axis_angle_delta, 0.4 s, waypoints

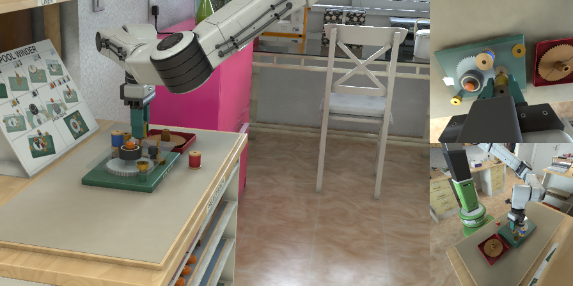R 749 -72 103, 0 0 -100, 0 -100 0, 31. Base. Camera 281 1294 554, 19 -93 -32, -98 -21 3

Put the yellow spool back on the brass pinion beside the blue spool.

position: 0.0 0.0 -1.1; rotation: -0.91 0.25 -0.32 0.2; gripper: 0.1
base: 0.0 0.0 0.0
